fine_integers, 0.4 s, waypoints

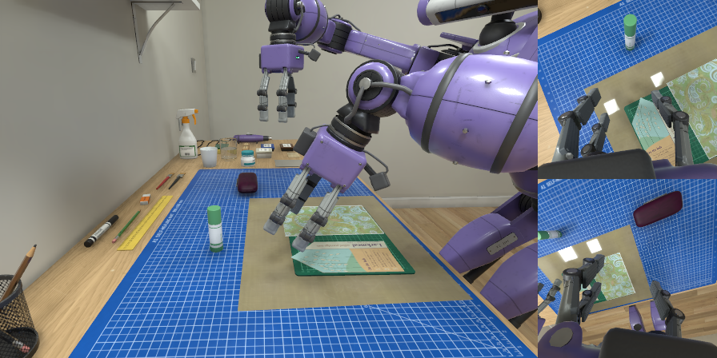R 625 -51 257, -1 0 -100, -52 -85 0, 90. L 631 270 110, 45 -18 -88, -26 -96 6, 88. Camera 684 744 339, -3 -95 -31, -100 3 -1
62535,-5128,25698,30237,-8460,-87,9000,63084,27004,11004,29061,-3547,7323,8819

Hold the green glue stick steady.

65562,-4220,22698,28763,-12632,-68,7405,69026,24826,10004,26854,-5123,10950,7307
